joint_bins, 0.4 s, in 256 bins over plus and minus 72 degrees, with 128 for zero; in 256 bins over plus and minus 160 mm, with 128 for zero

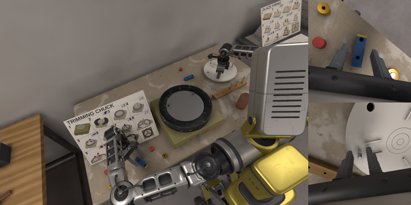R joints 102 39 -113 72 -76 79 -14, 546 -276 55, 0 0 -100, 68 -74 0, 28. L joints 97 86 -107 94 -69 109 -142, 266 442 48, -52 -28 -81, -48 88 0, 48. Torso joints 236. Base. Camera -42 385 895, 57 -16 -80, -42 -90 -12

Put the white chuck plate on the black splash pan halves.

127 128 128 128 128 127 128 64 128 128 128 128 128 128 128 111 128 128 128 128
